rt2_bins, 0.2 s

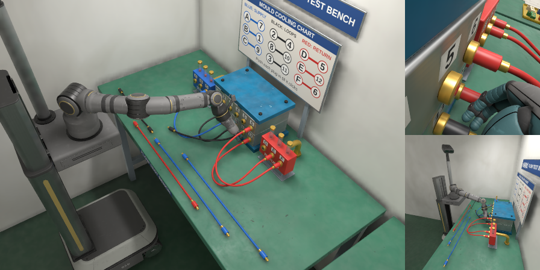R 621 -321 62, 42 14 -90, -12 -97 -21, 26, tips 12 20 104, 20 59 105, 5 59 105. Base. Camera -95 -1159 1190, 37 58 -72, 84 -54 0

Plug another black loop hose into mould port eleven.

0 121 126 143 128 128 128 169 128 128 128 128 128 128 128 128 128 128 128 128
